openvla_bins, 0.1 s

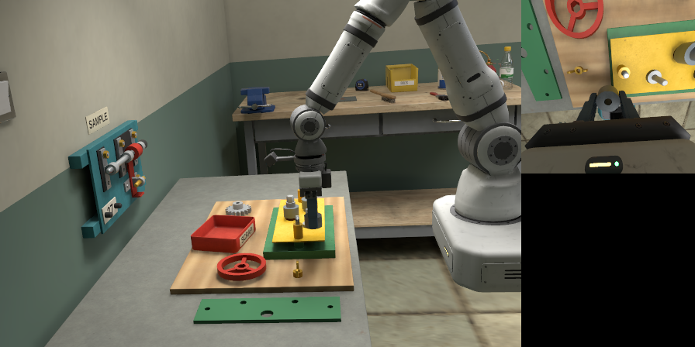R 120 103 1256, 8 95 29, 10 -30 95, 40. Base. Camera 589, -8 -95 -29

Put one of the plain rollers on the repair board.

130 144 120 128 128 128 0 128 128 128
